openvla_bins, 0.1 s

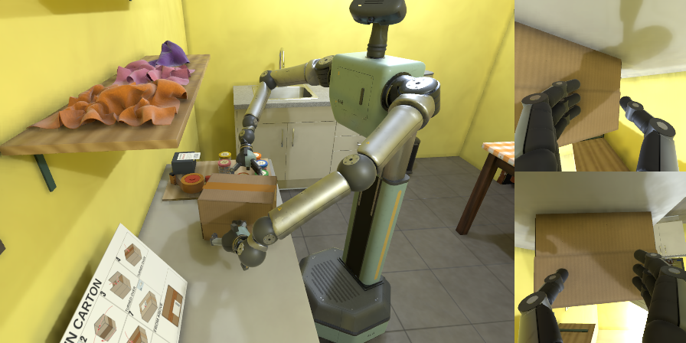R -50 40 1243, 0 86 -51, 100 -1 -1, 99, tips 0 -59 145, 23 57 147, 0 58 147, -23 58 146. L -107 210 998, -40 -4 92, -90 23 -38, 59, tips 0 39 145, 23 -38 147, 0 -38 147, -23 -38 147. Base. Camera 786, -1 -87 -50

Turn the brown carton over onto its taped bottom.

128 131 122 130 129 129 201 128 128 128 128 128 128 128 128 128 128 128 128 128 126 131 128 128 128 121 128 128 128 128 128 128 128 128 128 128 128 128 128 128 128
